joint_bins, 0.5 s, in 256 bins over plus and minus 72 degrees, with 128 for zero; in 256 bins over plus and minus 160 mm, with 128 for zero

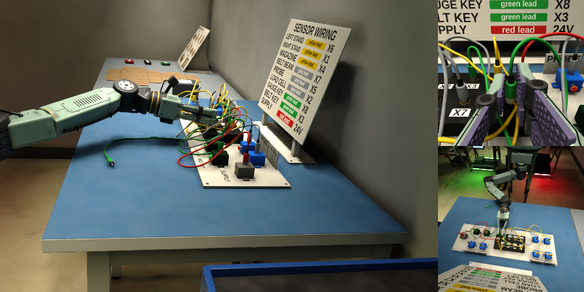R joints 63 88 -82 107 -157 48 69, 942 -80 82, 98 0 -19, 0 -100 -1, 12. Torso joints 518. Base. Camera 715 -1257 397, 21 92 -32, 98 -19 9

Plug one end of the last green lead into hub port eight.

122 128 128 125 126 131 129 0 126 128 128 128
